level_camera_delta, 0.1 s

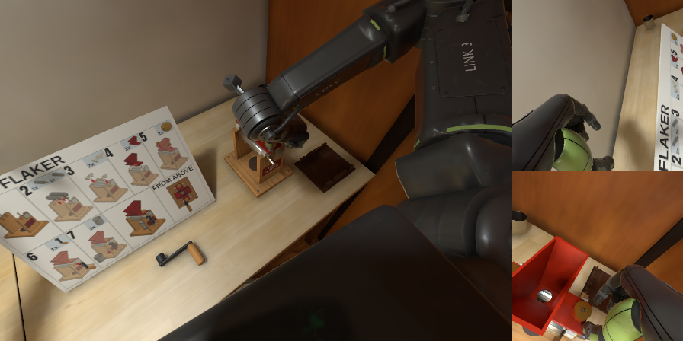R 58 431 372, -10 98 15, 80 -1 60, 16, tips 15 25 125, 15 68 125, 7 44 74, -10 40 66, -22 39 59. L -515 289 277, -1 100 1, -23 0 -97, 25, tips 15 -19 125, 15 -74 125, 7 -43 74, -10 -41 66, -21 -39 60. Base. Head -29 56. Camera 1420, 0 83 56, 100 0 0

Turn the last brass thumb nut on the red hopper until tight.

R497501517500500500501t500500500i500501500m500500500r500500499l500500500 L500501501500500500499t500500500i500500500m500499500r500500500l500500500 B500500500
